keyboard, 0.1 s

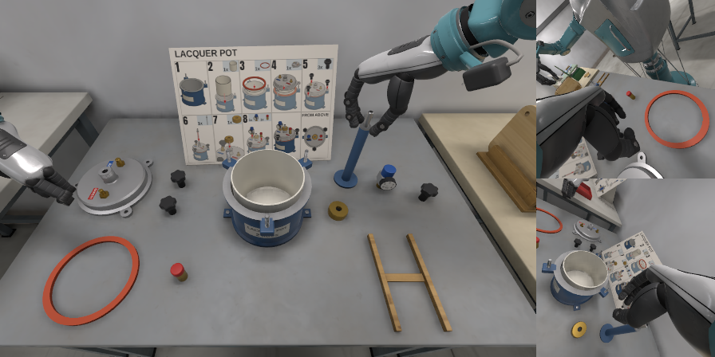R 158 245 321, 0 100 0, -70 0 71, 18, tips 15 30 124, 21 63 125, 4 63 125. L -373 357 251, 0 100 0, -93 0 36, 12, tips 17 -28 106, 17 -66 108, 6 -44 74. Base. Head 0 50. Camera 1278, 0 77 64, 100 0 0

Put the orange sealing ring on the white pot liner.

L> a6 f12 s3 e4 x1
